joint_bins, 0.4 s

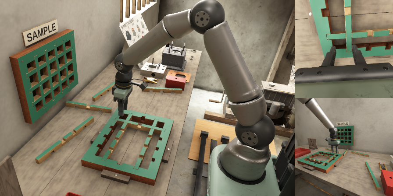R joints 22 31 6 103 -4 46 -13, 530 -151 75, 0 0 -100, 0 100 0, 40. Torso joints 487. Camera 253 676 690, 17 -83 -53, -97 -25 7

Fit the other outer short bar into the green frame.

130 166 134 57 121 162 121 93 128
